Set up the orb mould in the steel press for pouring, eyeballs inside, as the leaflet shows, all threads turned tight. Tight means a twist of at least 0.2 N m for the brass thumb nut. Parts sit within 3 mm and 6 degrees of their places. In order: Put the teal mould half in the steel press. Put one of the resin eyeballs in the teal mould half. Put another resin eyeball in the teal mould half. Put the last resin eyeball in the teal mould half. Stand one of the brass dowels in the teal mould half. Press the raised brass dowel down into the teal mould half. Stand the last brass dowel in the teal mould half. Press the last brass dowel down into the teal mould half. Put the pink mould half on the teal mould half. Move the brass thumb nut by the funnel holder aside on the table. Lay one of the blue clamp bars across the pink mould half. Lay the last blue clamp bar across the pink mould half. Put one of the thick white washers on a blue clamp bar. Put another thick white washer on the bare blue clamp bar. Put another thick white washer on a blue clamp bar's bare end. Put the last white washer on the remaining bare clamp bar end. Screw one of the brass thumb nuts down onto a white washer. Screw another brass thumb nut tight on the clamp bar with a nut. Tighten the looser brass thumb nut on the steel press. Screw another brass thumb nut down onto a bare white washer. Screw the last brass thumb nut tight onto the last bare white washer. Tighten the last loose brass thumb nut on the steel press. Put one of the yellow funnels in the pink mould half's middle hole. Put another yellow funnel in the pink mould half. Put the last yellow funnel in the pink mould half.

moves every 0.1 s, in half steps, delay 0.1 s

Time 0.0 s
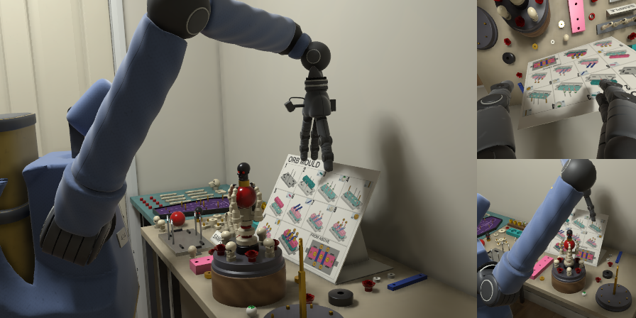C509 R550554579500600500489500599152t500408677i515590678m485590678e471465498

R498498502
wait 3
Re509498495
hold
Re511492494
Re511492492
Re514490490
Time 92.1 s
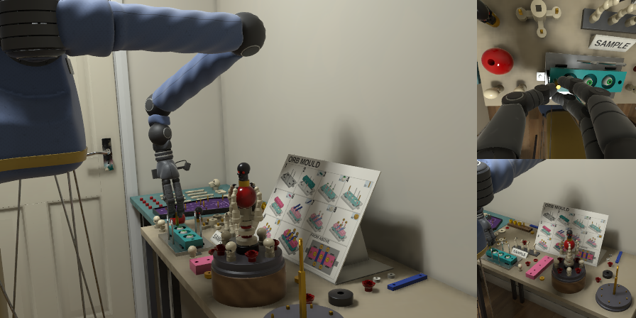C509 R443606662513599491537487408000t500490676i515511679m485501674e505469612

R498502502t500516493i500476488m500494497
Rt500519490i500474486m500491495
R498500500t500522488i500471484m500489494
Rt500526485i500468482m500486492
R498502500t500527485i500467481m500485492
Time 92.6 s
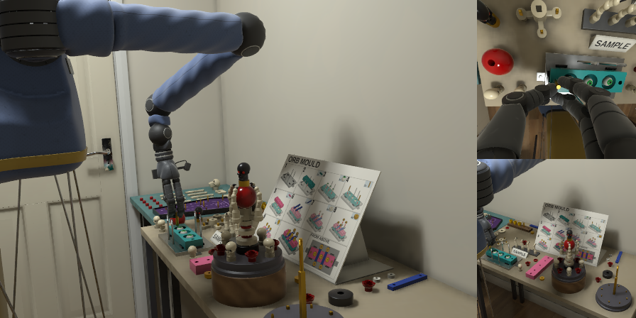C509 R443606662513599491537487408000t500491675i515511678m485500674e505469612

Ri500466481
R496504499
R496506499
R498506500
R498506500
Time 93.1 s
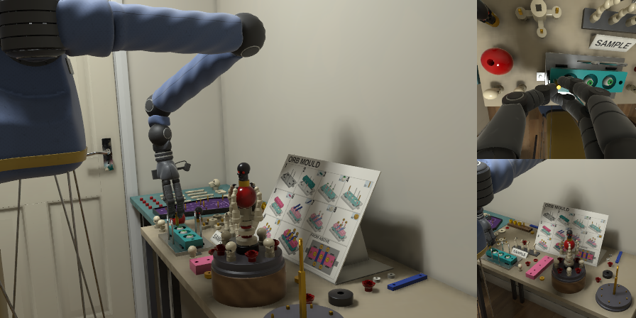C509 R443607662513599491537487408000t500491675i515511678m485499673e504469612

R498506500
hold
R498502500
hold
R498502500
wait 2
Rt500514493i500482491m500493496
Rt500501500i500499500m500499500
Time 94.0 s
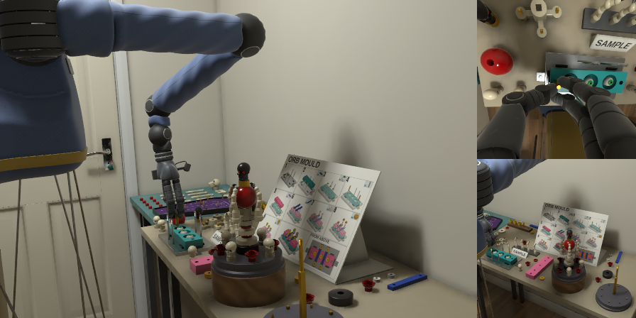C509 R443607662513599491537487408000t500491675i515511678m485499673e504470612

Rt500498500i500501500m500501500
Rt500497500i500502500m500503500
Rt500497500i500503500m500504500
Rt500492500i500507499m500512501
Rt500492500i500509499m500515503
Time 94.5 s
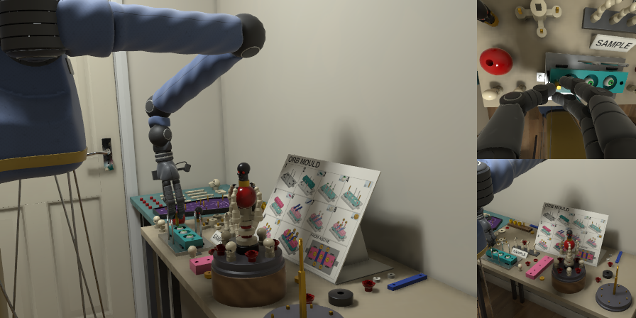C509 R443607662513599491537487408000t500487676i515515679m485502674e504470612

Rt500493500i500506499m500515503
Rt500496501i500502500m500510503
Rm500506502
R498494500
R498488500t500499500m500502501
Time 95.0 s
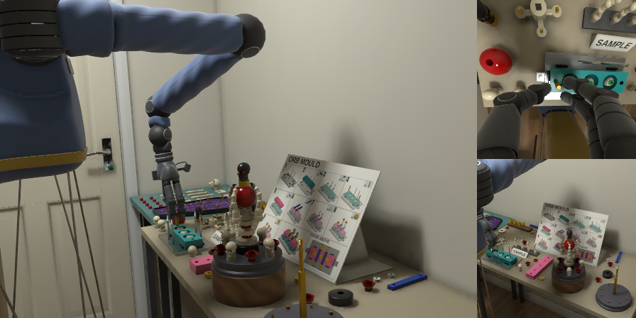C509 R443607662513599491537487408019t500479677i515521678m485519677e504470612

R498478500502500500500
R498468500504500503500
R499462496505500507500
R500464490508500511500
R502474484508500513500
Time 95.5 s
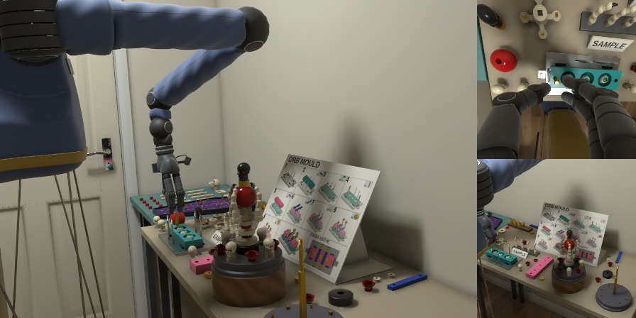C509 R443600661508600495537492408020t500478676i515521678m485520678e509465605

R502488484508500513500
R500502488507500509500
R497508495503500507500
R496506499501500504500
R498502502
